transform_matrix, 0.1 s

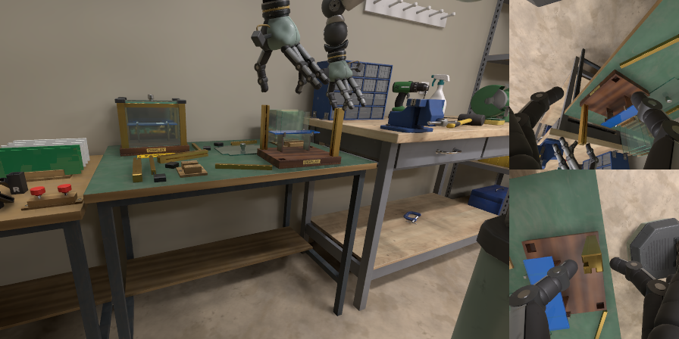R 569 -318 993, -6 -18 -98, -99 11 4, 37, tips 0 -29 145, 23 93 137, 0 26 147, -23 93 137. L 420 6 1045, 15 -26 -95, 88 47 1, 80, tips 0 54 145, 23 -103 129, 0 -44 147, -23 -101 131. Base. Camera -145 336 1027, 87 -40 -29, -41 -91 3
right matrix: -0.103 -0.993 -0.063 0.569 -0.976 0.113 -0.184 -0.318 0.189 0.043 -0.981 0.993; gripper: 0.037; thumb: 0.000 -0.029 0.145; index: 0.023 0.093 0.137; middle: 0.000 0.026 0.147; ring: -0.023 0.093 0.137
left matrix: -0.441 0.885 0.150 0.420 0.846 0.466 -0.259 0.006 -0.299 0.013 -0.954 1.045; gripper: 0.080; thumb: 0.000 0.054 0.145; index: 0.023 -0.103 0.129; middle: 0.000 -0.044 0.147; ring: -0.023 -0.101 0.131
base: 0.000 0.000 0.000

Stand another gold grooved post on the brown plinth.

right matrix: -0.103 -0.993 -0.065 0.568 -0.977 0.113 -0.183 -0.318 0.189 0.045 -0.981 1.017; gripper: 0.036; index: 0.023 0.102 0.130; ring: -0.023 0.101 0.130
left matrix: -0.441 0.885 0.150 0.419 0.846 0.466 -0.259 0.006 -0.299 0.013 -0.954 1.045; gripper: 0.062; thumb: 0.000 0.045 0.145; index: 0.023 -0.102 0.129; middle: 0.000 -0.032 0.147; ring: -0.023 -0.103 0.129
